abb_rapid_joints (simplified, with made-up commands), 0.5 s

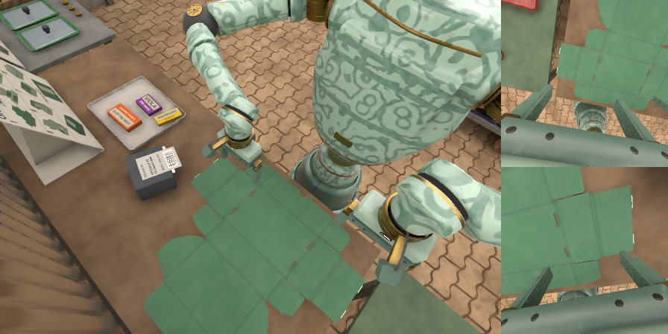R joints 75 44 -87 113 105 -99 100, 407 -165 108, 0 6 -100, 0 -100 -6, 110. L joints 100 42 -85 107 136 -118 105, 446 178 282, 0 -2 -100, 0 -100 2, 100. Torso joints 386. Base. Camera 712 98 773, -42 -31 -85, -68 73 7
T_ROB_R: MoveAbsJ [75.5,43.8,-87.2,113.3,104.8,-99.2,99.9], v10, fine, tool0;
T_ROB_R: g_MoveTo 110.0;
T_ROB_L: MoveAbsJ [100.3,42.3,-85.1,107.0,136.4,-117.7,105.1], v10, fine, tool0;
T_ROB_L: g_MoveTo 100.0;
Set_torso [385.8];
Set_base [0.0,0.0,0.0];

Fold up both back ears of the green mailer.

T_ROB_R: MoveAbsJ [75.5,43.9,-87.2,113.4,104.9,-99.2,100.0], v10, fine, tool0;
T_ROB_L: MoveAbsJ [80.4,44.5,-85.3,113.7,112.1,-104.7,101.9], v300, fine, tool0;
T_ROB_L: g_MoveTo 95.0;
